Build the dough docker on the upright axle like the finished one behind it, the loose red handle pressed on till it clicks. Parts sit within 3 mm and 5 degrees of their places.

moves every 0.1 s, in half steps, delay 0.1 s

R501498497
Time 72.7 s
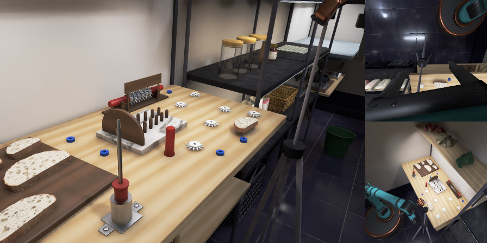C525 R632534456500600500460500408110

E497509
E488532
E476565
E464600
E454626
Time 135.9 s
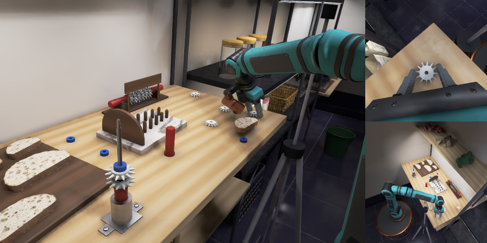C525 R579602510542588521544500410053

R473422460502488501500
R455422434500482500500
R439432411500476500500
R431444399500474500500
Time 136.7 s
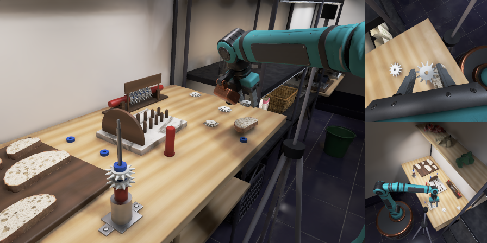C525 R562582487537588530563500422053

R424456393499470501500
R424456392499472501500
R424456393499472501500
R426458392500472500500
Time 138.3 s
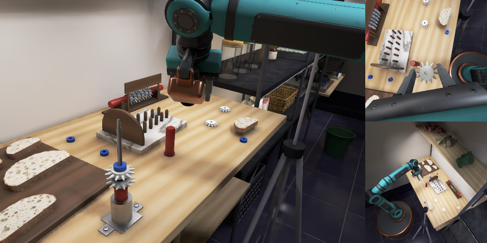C525 R509553414509588547598500482053

R421458390498470500500
R422458391498470500500
R424458390498470500500
R425460393500472500500
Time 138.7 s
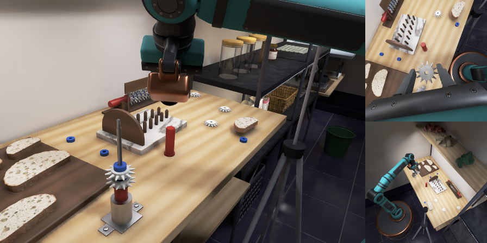C525 R496546395501588547600500499053

R431472402500476500500
R438486413500482500500
R448502428
R456514437
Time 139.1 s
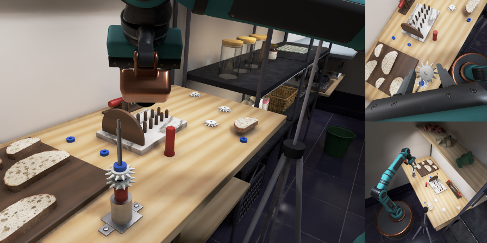C525 R484541378494588547599500514053

R464520446
R471522453500498502500
R481516469
hold
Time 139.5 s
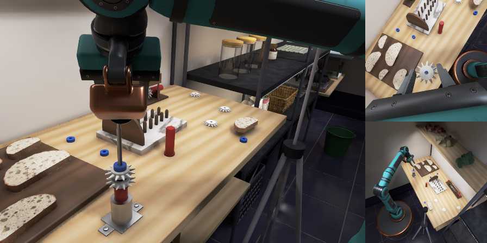C525 R476544368493588547599500515053

R501500496498500500500
hold
hold
hold
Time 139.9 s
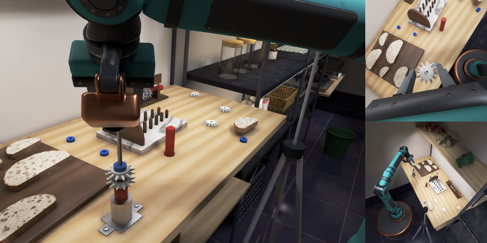C525 R475545365492588546599500516053

R504502503
R504506503
R504508503
R504508503
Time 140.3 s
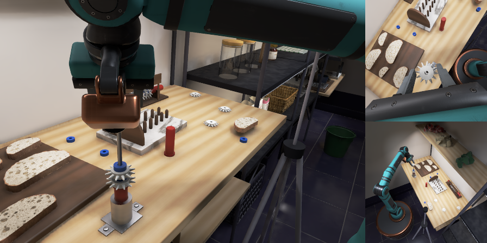C525 R475546366493588546599500516053

R502506500
R502506500
R502506500
R504506501
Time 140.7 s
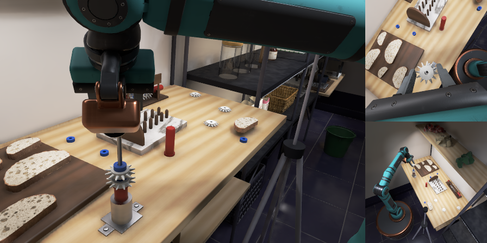C525 R475548366493588546599500516053

R504504501
hold
hold
hold
hold
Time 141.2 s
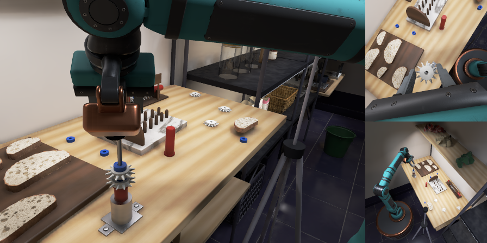C525 R475549366493588546599500516053

hold
R504498503
hold
hold
R504498503
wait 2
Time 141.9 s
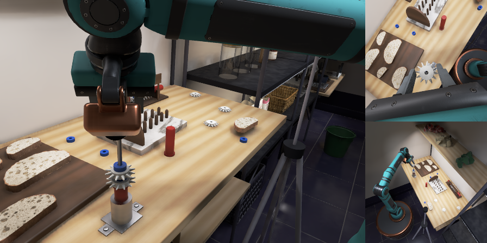C525 R475549366493588546599500516053

hold
R502500500
R502502498
R502506498
R502508498
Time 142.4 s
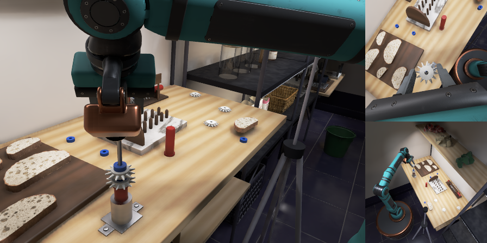C525 R475549366493588546599500516053

R502506500
hold
hold
R504498501
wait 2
R502526500
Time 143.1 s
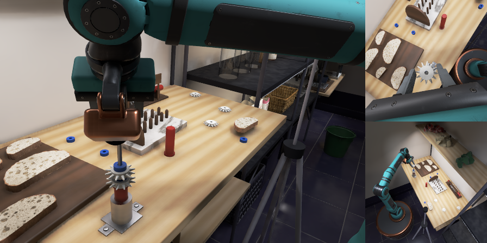C525 R475551366493588546599500516053

R502554500
R502580500
R502586500
R502572500
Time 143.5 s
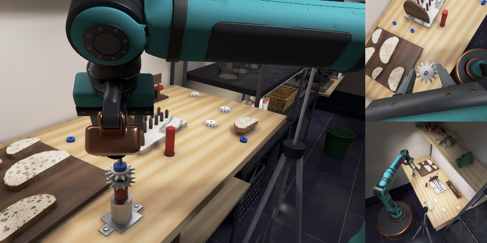C525 R475558366493588546599500516053

R504550501
R504524501
R504508501500500500517
hold
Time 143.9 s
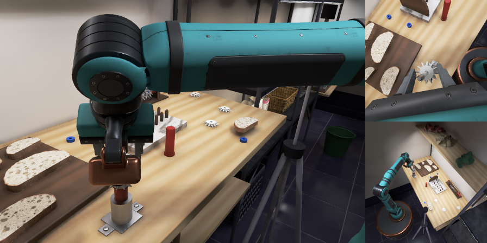C525 R475569366493588546599500516056

hold
hold
R502498500
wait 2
R505480479
R513464459500500500472
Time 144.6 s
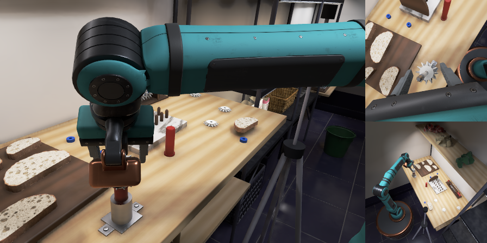C525 R475569366493588546599500516070

R531446442
R553446448
R579466484
R599496526500502500500
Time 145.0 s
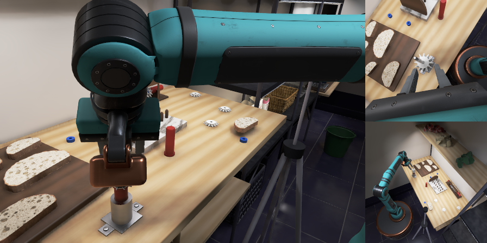C525 R479562358493588547599500516042

R610518558
R613528569500504500500
R610530574
R606530577
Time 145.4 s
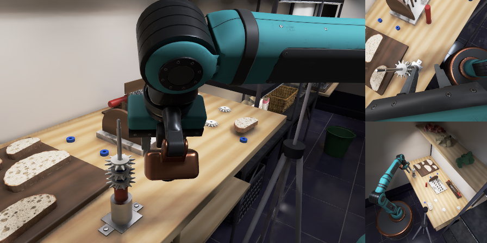C525 R499564366493588547599500515042

R599530583500502500500
R594530588
R588530595500504500500
R581530600
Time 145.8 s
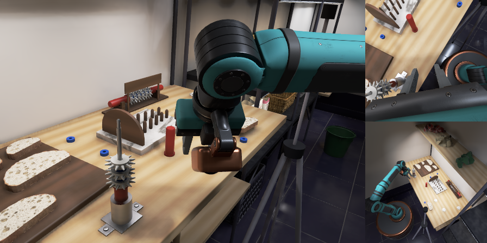C525 R514569379494588547599500514042

R573530605500504500500
R567530607
R561530610
R557530610502502500500
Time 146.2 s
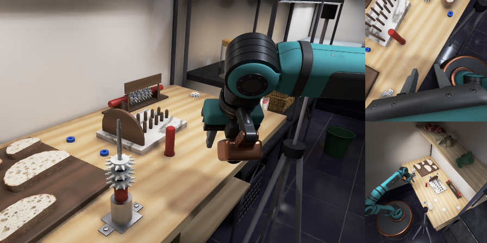C525 R529575399494589546599500512042

R555528611502504500500
R554528611
R552528612
R553528612502502500500
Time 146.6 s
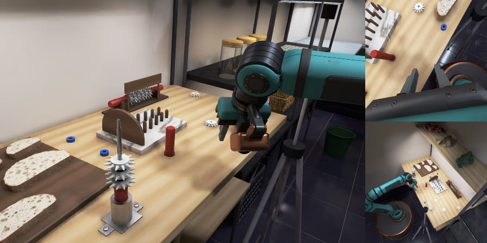C525 R538581418495589546599500510042

R553530614
R555530616502504500500
R555530616
R553528614502504498500
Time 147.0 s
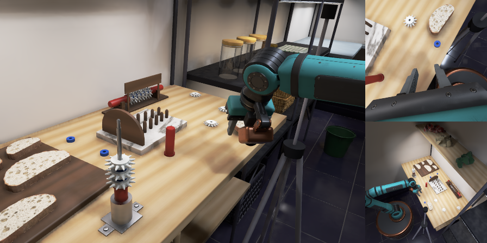C525 R546586435495589546600501510042

R547524601
R537520581
R524512554
R512504527
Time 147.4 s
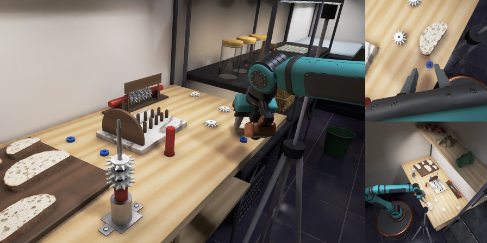C525 R554591453496588546600500508042

hold
R502498500500502500500
R502498500
hold
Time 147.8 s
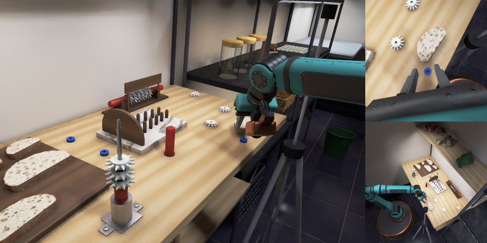C525 R556591456497588547600500508042

R502510500
R500528500
R500544500
R500550500
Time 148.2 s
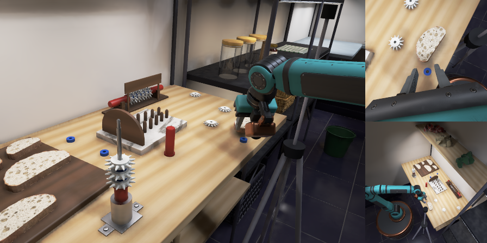C525 R556593456497588547600500507042

R500540498
R502528498
R502514498
hold
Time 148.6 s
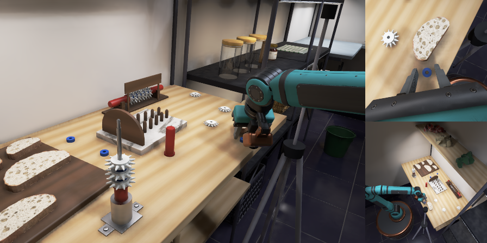C525 R556601456497588547600500507042

hold
R502500500500500500460
R502500500500500500460
R502498500500500500467
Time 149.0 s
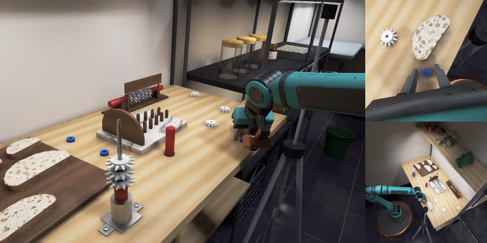C525 R556602456497588547600500507033

R500498498
hold
hold
hold
